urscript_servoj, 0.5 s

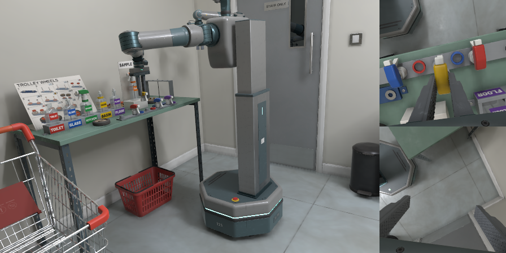R joints 123 57 -103 113 -68 97 2, 512 -328 1217, 0 0 -100, 79 -61 0, 125. L joints 87 73 -97 124 -97 82 49, 462 397 965, 0 0 -100, 6 100 0, 23. Torso joints 775. Base. Camera -933 1627 1222, 62 -74 -26, -78 -62 -8
servoj([2.1389, 1.0027, -1.7896, 1.9709, -1.1940, 1.6933, 0.0424]) # right
rq_move(5) # right
servoj([1.5126, 1.2703, -1.6998, 2.1673, -1.6930, 1.4254, 0.8498]) # left
rq_move(210) # left
set_torso([0.775])
set_base([0.000, 0.000, 0.0000])

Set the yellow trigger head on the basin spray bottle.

servoj([2.1389, 1.0025, -1.7895, 1.9695, -1.1938, 1.6937, 0.0414]) # right
servoj([1.6607, 1.2983, -1.6193, 1.8085, -1.5418, 1.6029, -0.1447]) # left
rq_move(255) # left
set_base([0.000, 0.000, -0.0003])
